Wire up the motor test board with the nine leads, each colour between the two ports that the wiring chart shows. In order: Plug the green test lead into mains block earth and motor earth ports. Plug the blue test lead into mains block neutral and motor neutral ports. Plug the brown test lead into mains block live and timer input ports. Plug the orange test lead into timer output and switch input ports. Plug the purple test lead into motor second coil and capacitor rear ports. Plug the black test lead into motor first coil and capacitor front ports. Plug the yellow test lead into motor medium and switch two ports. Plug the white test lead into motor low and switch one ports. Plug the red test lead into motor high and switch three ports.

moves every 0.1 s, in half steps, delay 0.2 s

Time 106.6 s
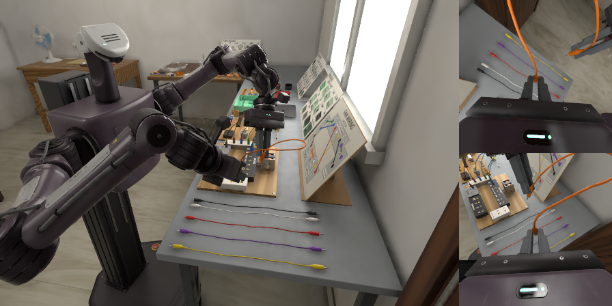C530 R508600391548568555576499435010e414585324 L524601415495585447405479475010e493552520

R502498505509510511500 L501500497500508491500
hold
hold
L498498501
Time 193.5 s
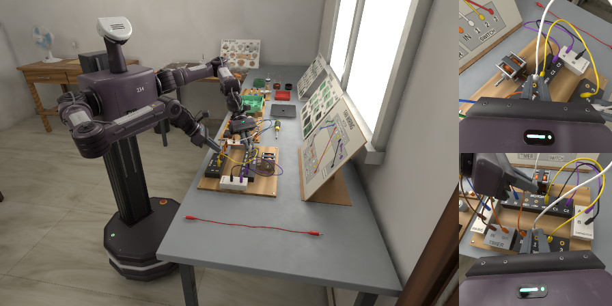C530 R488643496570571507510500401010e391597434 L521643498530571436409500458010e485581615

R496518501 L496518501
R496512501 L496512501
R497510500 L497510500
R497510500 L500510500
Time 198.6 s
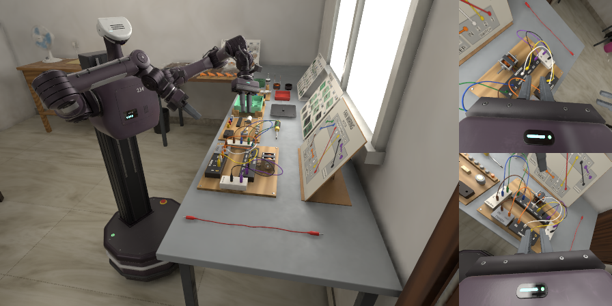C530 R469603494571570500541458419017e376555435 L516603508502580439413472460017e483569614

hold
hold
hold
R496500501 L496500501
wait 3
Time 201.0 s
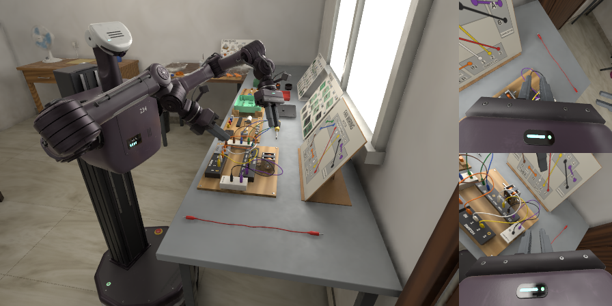C530 R500603445569570517559458431017e425555364 L542603469516580442424472441017e485569563

B521481513
B514488509
B506494504
hold
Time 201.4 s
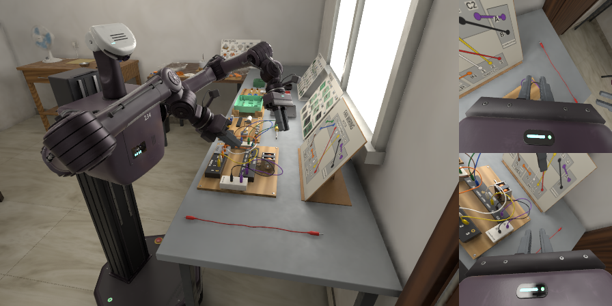C530 R507603436568570520562458434017e435555354 L549603462519580443427472437017e487569555

hold
hold
hold
hold
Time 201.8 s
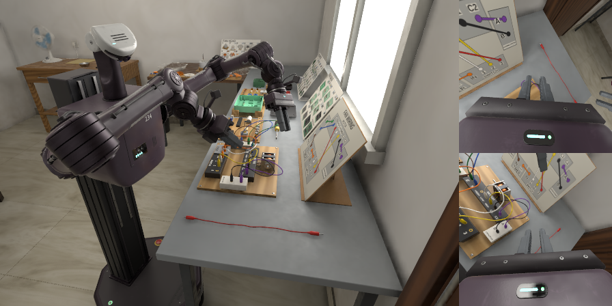C530 R507603436569570520562458434017e435555353 L549602463519579442427472437017e487569555

hold
hold
hold
hold
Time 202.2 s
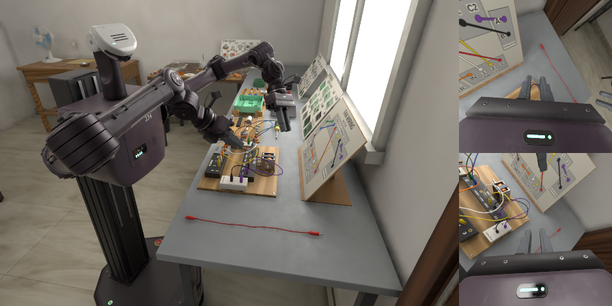C530 R507603436568570520562458434017e435555353 L549603462519580442427472437017e487569555

R492498486493488494504 L491498495499498507504
R486500469484476489500 L486498493499498513500
R482500453476466485500 L477498488499496518500
R481498443471460480500 L470498487497494523500
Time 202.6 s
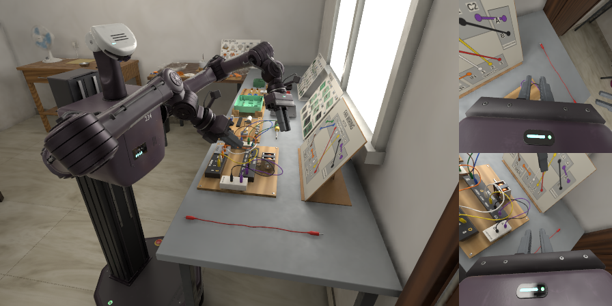C530 R507603434569569521565454439017e432557349 L548603462516580442429469437017e488569554

R482498434468460477500 L461498487498494525500
R486500423466460478500 L452498486501494526500
R494506413463460477500e407550449 L438500484503494527500e501486488
R505512408463462477500e410550461 L424504481506494528500e498484495
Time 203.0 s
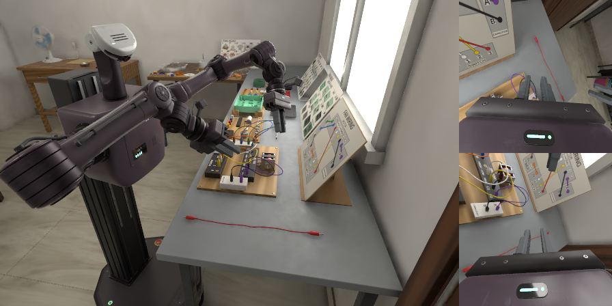C530 R503603421572564527569433472021e416566336 L541603459505581441438456434021e489568552

R520520406461464476500 L409510481507494530500e499494498
R538530409459466477500 L395520481509494531500
R560538419460468478500 L387530476511494530500
R577544431460470478500 L383538473511494530500
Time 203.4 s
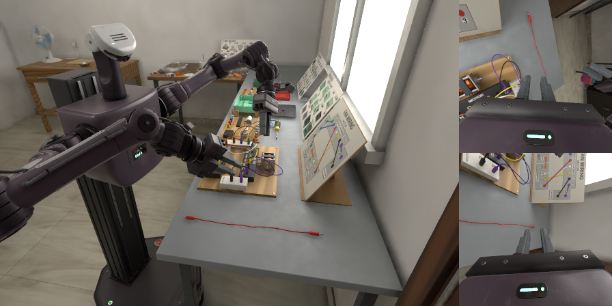C530 R507607400575559531558419512021e399576329 L524605455490583445453447430021e488567552

R589548450461474480500 L383544469513494529500
R596550470460476483500e568504511 L383548464517494528500
R602552488458478484500e589498522 L389552457519494529500
R605554504459480486500e600496532 L395556450519494529500
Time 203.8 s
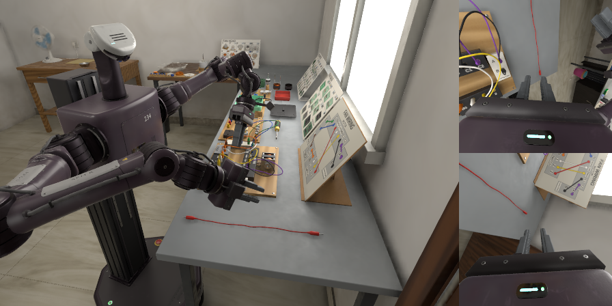C530 R525617387577556530540421547021e408580330 L499614448474584452469446422021e491570550

R606560521458482488500 L404560442522494530500
R602562533454482490500 L413564436526494528500
R592564545451480493500 L425568430530492528500
R580564552448480497500 L438570429533492531500
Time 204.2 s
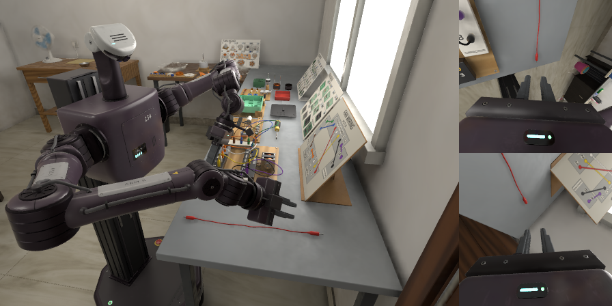C530 R551632389578558523521441578021e430580339 L475628434455583467486457411021e501572534

R559562550447480499500 L453570438535492530500
R541556543447480504500 L469566450538492527500
R522544530453482508500 L483554471537494523500
R507534516460484509500 L492544486530494519500
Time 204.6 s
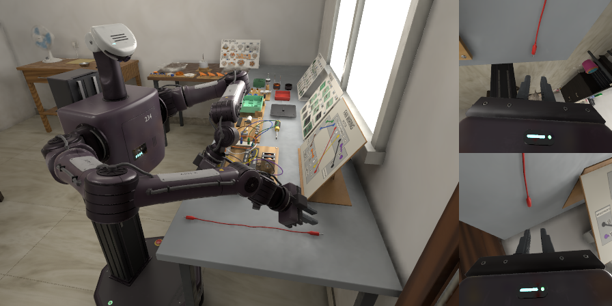C530 R564645397576564513508471595021e449580356 L465642422440578484497477403021e507578506

R499532507470488507500e528492544 L496538495521496513500
R498528505483492505500e520502530 L497532499514498507500
R499514503493496503500 L498518501
L498506501
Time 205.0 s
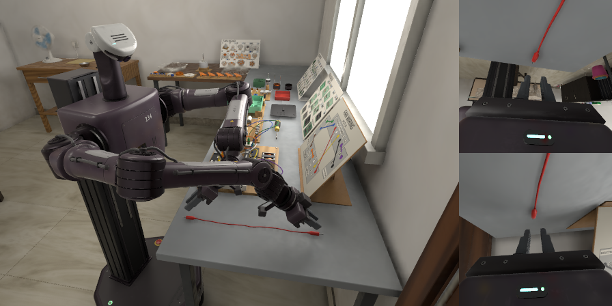C530 R567654400571570503498498600021e455578365 L464652418430572497502498400021e507582495

L498500501500500500500
R496498502
hold
hold
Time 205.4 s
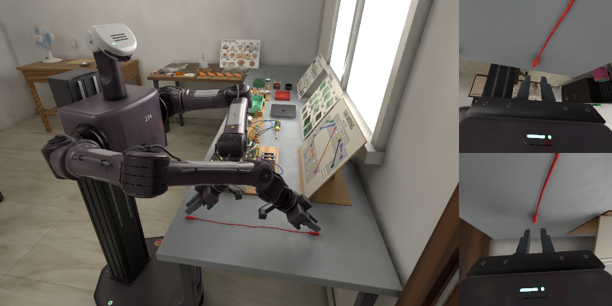C530 R567655400571571502497499600021e455578365 L464653418429571498503500400021e507582494

hold
R499498503 L499498503
hold
L499500503
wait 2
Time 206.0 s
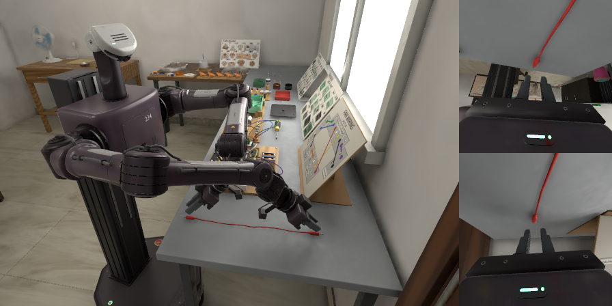C530 R567655401571571502497499600021e455579365 L464653419430571498503500400021e507582495

hold
R499516503497502499500 L499522503
R499534503 L499544503
R499538503 L499544503
R500528500 L500534500498500501500
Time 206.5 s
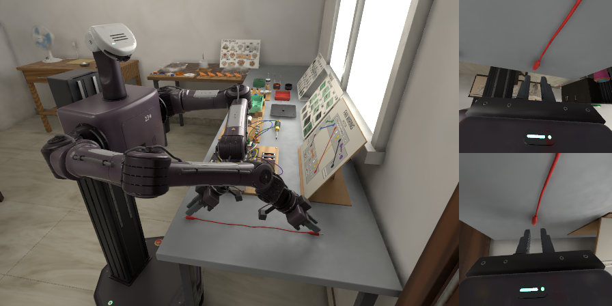C530 R567659401571571501498500600021e456581366 L464658419429571498502500400021e507585494

R498514501 L498520501e498502495
Le498496496
hold
R496500502500500500479 L496502502502500499479
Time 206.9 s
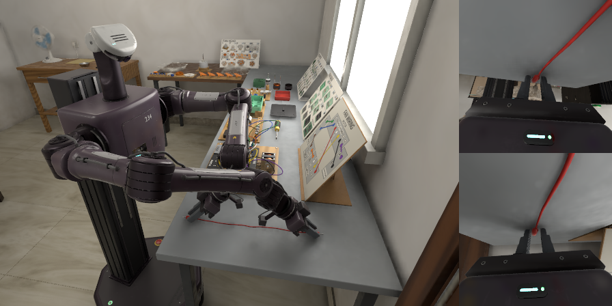C530 R567663401571570501498501600021e457583367 L464663419429570498502499400021e507586493

hold
hold
hold
hold
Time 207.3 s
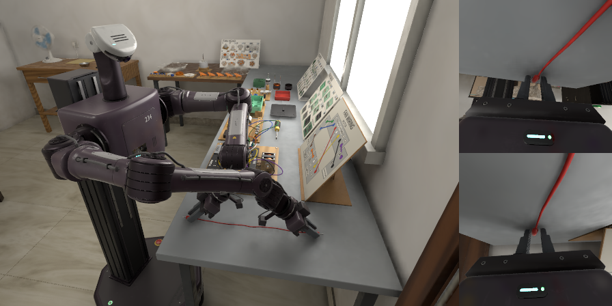C530 R567663401571570501498500600021e457583367 L464663419429570498502500400020e507586493

hold
R498500496
hold
hold
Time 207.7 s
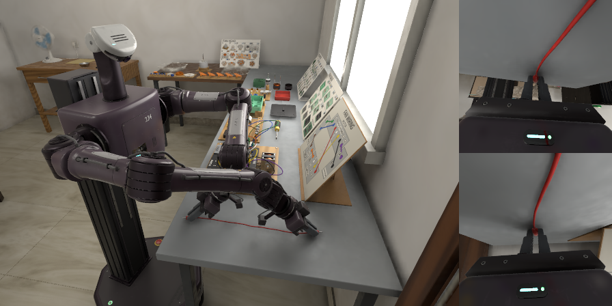C530 R567663401571570501498500600010e457583367 L464663419429571498502500400010e507586493

hold
R499482498508506503500 L498478501491500495500
R498464496517514503500 L499456503484500489500
R497450497530524504500 L502444510475500483500
R493452494540530506500 L504444518468502477500
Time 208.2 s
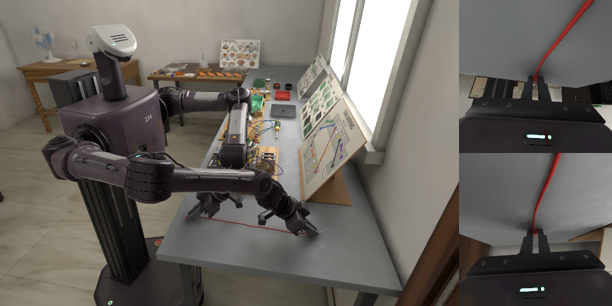C530 R567661401570571502501496600010e456582365 L464660419431572495502496400010e508584497

R492452486543534507500 L511442526465502476500
R489452481543534507500 L518442531465502476500
R485448476543534507500e486492478 L528440538468502473500
R478444475542534510500 L536436543470502472500
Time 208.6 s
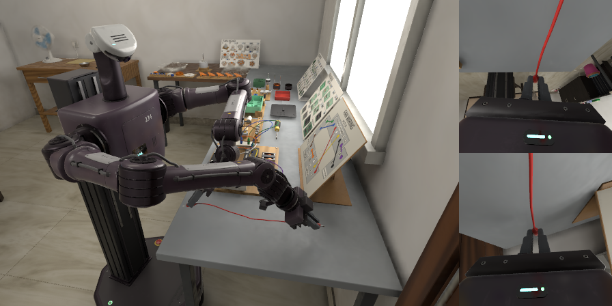C530 R566649398567574508528464589010e452582360 L467646424446580475498469405010e507579517

R469440474542536510500 L544432546472502471500
R463442477542536510500 L555432546474502470500
R456440480542534510500 L568430544475502469500
R449438483542534512500 L578430542477504468500
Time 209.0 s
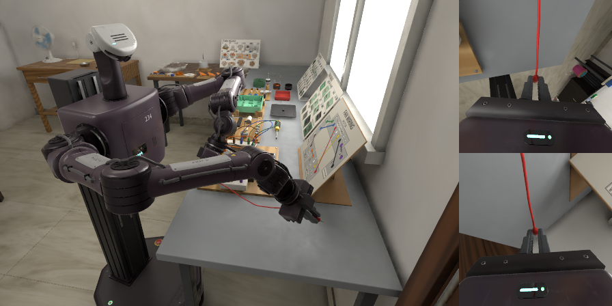C530 R561638393565575513550445566010e446580352 L476633433463583459489452413010e499574540

R439436492541536513500 L590432535482504469500e463488554
R433436501541536513500 L600434528484502468500
R432438508541534513500 L606438521488502468500
R429442518539534513500 L610444512490504467500
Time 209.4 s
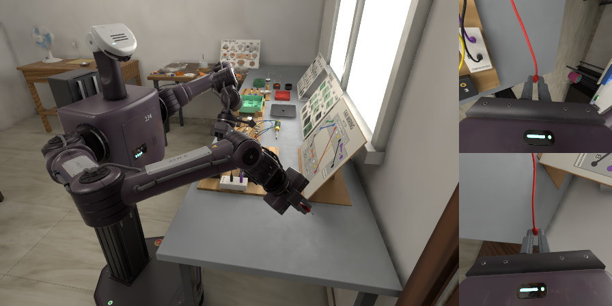C530 R547623390563575520571434525010e437579344 L497616443484582445472443423010e489573553

R430446529539534513500 L615450502493504468500
R433448536539534513500e476494486 L616456495494504468500
R437450545540534515500e483490492 L617462488499504468500e517470464
R442454552540536515500 L615470482501504467500e519468454
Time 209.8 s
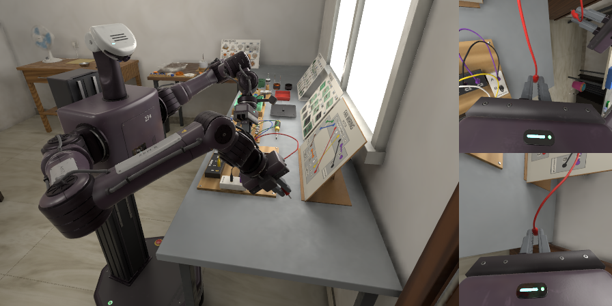C530 R532611395561574526579440486010e429578339 L523605444501580440456447428010e490570551

R452462554540536515500 L606482477505504467500e520472452
R463470556540536515500e505486507 L596492475507506466500
R476480554540536515500e506480508 L585498474510506467500
R483486551540536515500 L575500476512506468500
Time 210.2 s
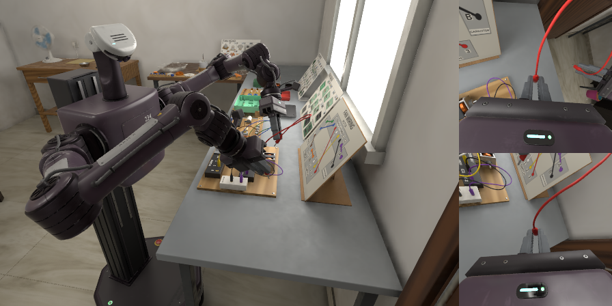C530 R522602407561573531575460448010e428576339 L547600440518579442441462429010e494563542

R492492545539536518500 L560500478515508469500
R500496539539536518500 L548500481518510470500
R506498532537536514500 L537500486520510471500
R507500525534532513500 L526500489519510474500
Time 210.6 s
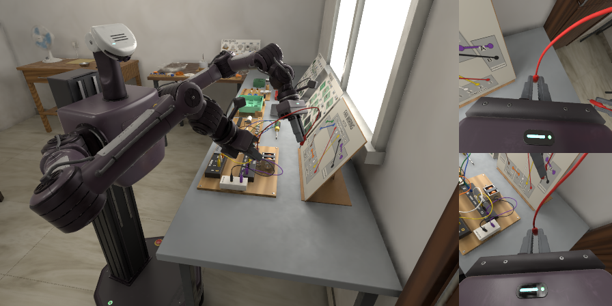C530 R520600416561571535562484424010e432576341 L560600437531580448431481430010e497559532

R506498519527526512500 L516500493517508479500
R505500515521520508500 L511498495513506485500
R503498507512512503500 L505498498508504492500
R499498503
